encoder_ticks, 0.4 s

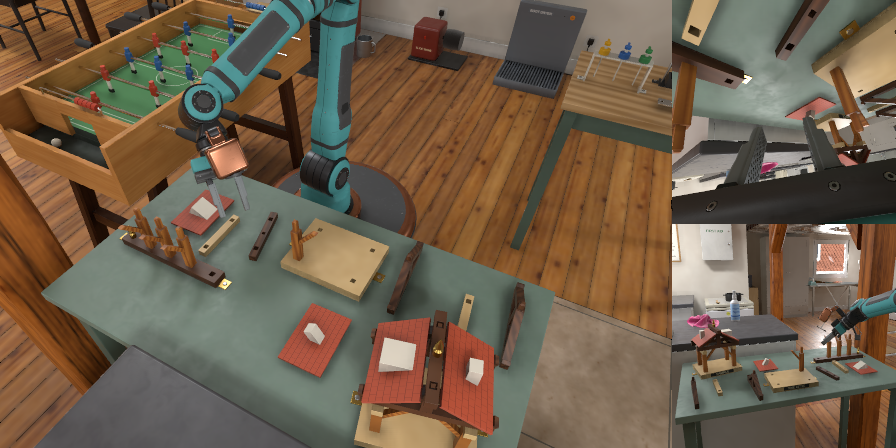R joints -11 -14 122 48 56 -82, 542 237 145, 23 67 -70, -95 32 0, 42. Camera 879 903 825, -49 -50 -71, -72 70 0
1919,1891,3431,2589,2690,1120,42

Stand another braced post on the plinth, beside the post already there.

1940,1870,3452,2539,2543,1296,42
